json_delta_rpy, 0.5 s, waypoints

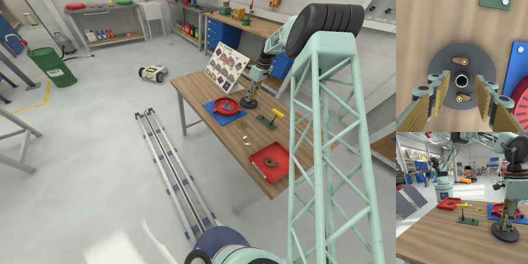R 979 380 62, -1 0 -100, -90 43 1, 46. Base. Camera 43 252 697, 52 34 -78, 55 -83 0

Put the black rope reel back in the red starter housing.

{"arm": {"position": {"x": 0.7, "y": 0.3, "z": -19.1}, "rotation": {"roll": 0.0, "pitch": -0.1, "yaw": 0.0}}, "base": {"forward": -0.1, "left": -0.1, "turn_left": 0.0}}
